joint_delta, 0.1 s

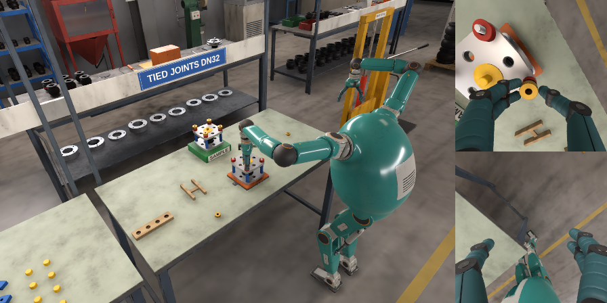R joints 29 123 -3 111 123 -87 156, 367 -412 221, 0 0 -100, -66 -75 1, 121, tips 0 -70 145, 12 68 146, -12 68 147. L joints 113 115 -95 110 -75 85 157, 376 485 144, 1 0 -100, -77 64 -1, 27, tips 0 21 146, 12 -23 147, -12 -23 146. Torso joints 441. Base. Camera -565 1326 1111, 65 -50 -57, -63 -77 -5

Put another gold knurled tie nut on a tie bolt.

R500500500500500500500499t500500500i500499500m500500500 L494499505498501500462483t500487494i500513496m500513496 B500500500
